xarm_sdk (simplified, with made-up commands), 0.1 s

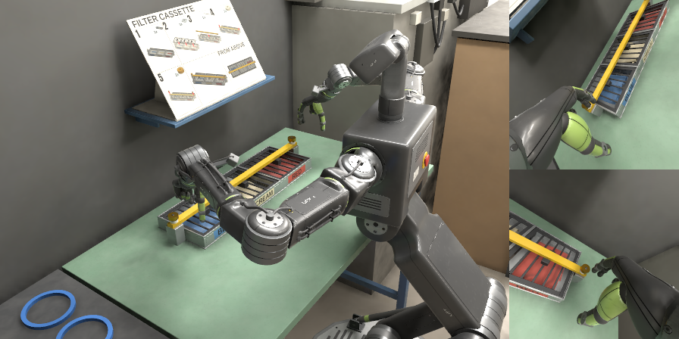R 386 -302 174, 0 0 -100, 97 -26 0, 82, tips 15 -2 125, 24 96 126, 6 96 126, -10 40 66, -21 39 59. L 426 332 173, -1 0 -100, -76 65 0, 82, tips 15 2 125, 23 -95 125, 6 -95 126, -10 -40 66, -21 -39 60. Base. Camera -328 1231 915, 47 -74 -48, -86 -51 -5
right.set_servo_cartesian([385.8, -301.9, 173.8, 179.8, 0.0, 74.8])
right.set_gripper_position(728)
right.move_thumb(14.6, -1.7, 124.6)
right.move_index(24.0, 95.5, 125.9)
right.move_middle(6.4, 95.7, 125.8)
right.move_ring(-9.8, 40.3, 65.9)
right.move_little(-21.5, 39.2, 59.3)
left.set_servo_cartesian([425.7, 331.9, 172.8, 179.8, -0.2, -130.9])
left.set_gripper_position(726)
left.move_thumb(14.8, 1.8, 124.6)
left.move_index(23.5, -95.4, 125.4)
left.move_middle(6.1, -94.9, 125.7)
left.move_ring(-10.0, -39.8, 66.1)
left.move_little(-21.2, -38.8, 59.9)
base.move(0.0, 0.0, 0.0)

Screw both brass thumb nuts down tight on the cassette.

right.set_servo_cartesian([371.0, -298.8, 177.6, 179.8, 0.0, 80.2])
right.set_gripper_position(751)
right.move_thumb(14.6, -3.6, 124.6)
right.move_index(24.0, 97.1, 125.9)
right.move_middle(6.4, 97.3, 125.8)
right.move_ring(-9.8, 40.5, 66.0)
right.move_little(-21.3, 39.3, 59.3)
left.set_servo_cartesian([408.2, 331.8, 177.2, 179.8, -0.3, -122.4])
left.set_gripper_position(752)
left.move_thumb(14.8, 3.1, 124.6)
left.move_index(23.5, -97.0, 125.4)
left.move_middle(6.1, -97.3, 125.7)
left.move_ring(-10.0, -39.9, 66.2)
left.move_little(-20.9, -38.7, 59.8)
base.move(-0.1, 0.0, 0.0)
